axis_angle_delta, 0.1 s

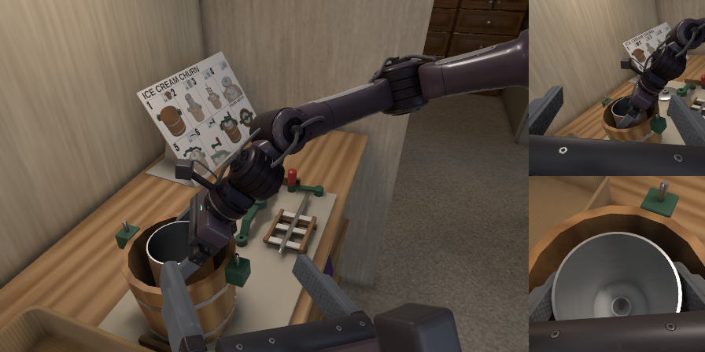R 631 41 162, 62 35 -70, 49 -87 1, 110. L 409 211 382, 73 -68 -7, -66 -66 -36, 110. Camera 316 388 615, 32 -76 -56, -93 -37 -2

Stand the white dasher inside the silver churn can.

right position: -0.2 -0.1 0.6
left position: 0.0 0.0 0.0
